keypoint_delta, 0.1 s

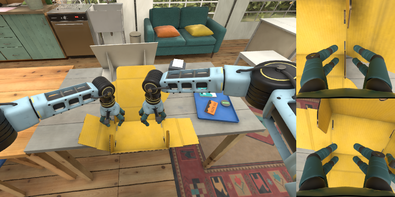R 19 502 349, 0 100 0, -97 0 -23, 37, tips 19 -27 131, 19 26 131, -19 27 131, -19 -27 131. L -168 543 366, 0 100 0, -100 0 -8, 36, tips 19 26 131, 19 -26 131, -19 -25 131, -19 26 131. Base. Head -6 46. Camera 1390, 0 72 69, 100 0 0

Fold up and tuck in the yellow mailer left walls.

R505496498504499501495499500t500500500i500500500m500500500r500500500 L500503499504499500495499500t500500500i500501500m500500500r500500501 B500500500
